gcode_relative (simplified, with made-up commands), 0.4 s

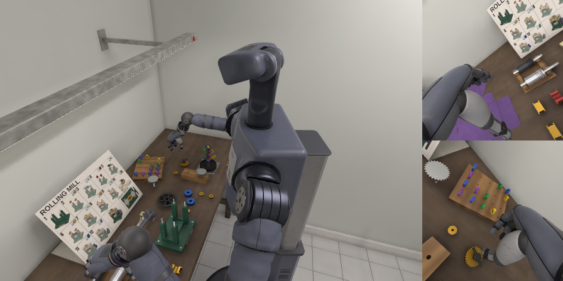R 382 -557 138, -16 -3 -99, 98 -10 -16, 16, tips 15 25 125, 15 69 125, 6 44 74, -10 40 66, -21 39 60. L 455 239 289, 0 0 -100, -95 30 0, 96, tips 15 12 123, 21 -106 124, 4 -106 125, -13 -107 122, -28 -104 102. Base. Camera 190 622 981, -1 -84 -55, -100 0 1

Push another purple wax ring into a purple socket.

T1 G91 G1 X82.4 Y42.1 Z-19.1 A-7.0 B6.0 C5.2 S15.8
